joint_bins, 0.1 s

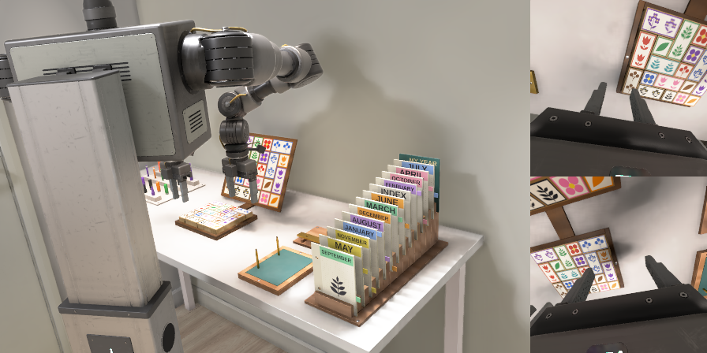R joints 81 18 -115 107 -66 -16 29, 423 -135 907, 1 0 -100, -51 -86 -1, 90. L joints 84 9 -122 93 -57 -8 -37, 468 100 887, 0 0 -100, -50 -86 0, 42. Torso joints 874. Base. Camera -890 -581 1452, 91 25 -33, 23 -97 -11

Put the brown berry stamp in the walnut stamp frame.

131 131 125 141 127 125 137 209 133 134 128 131 127 132 124 173 128 128 128 128
